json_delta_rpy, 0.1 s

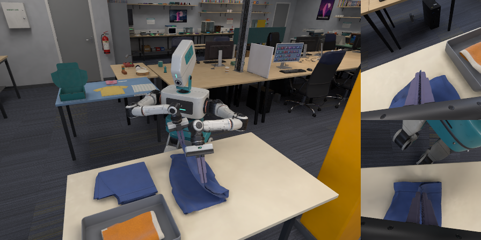R 317 102 867, -12 17 -98, -56 80 21, 5. L 656 355 930, 51 37 -78, 55 -84 -5, 3. Base. Camera 1390 554 1635, -81 -36 -46, -40 91 1

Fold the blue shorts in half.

{"right": {"position": {"x": 3.5, "y": -3.8, "z": -4.6}, "rotation": {"roll": 0.1, "pitch": 0.5, "yaw": 0.5}, "grip": 0.03}, "left": {"position": {"x": 7.3, "y": -5.4, "z": -7.4}, "rotation": {"roll": -0.2, "pitch": 0.8, "yaw": 0.5}, "grip": 0.00}}
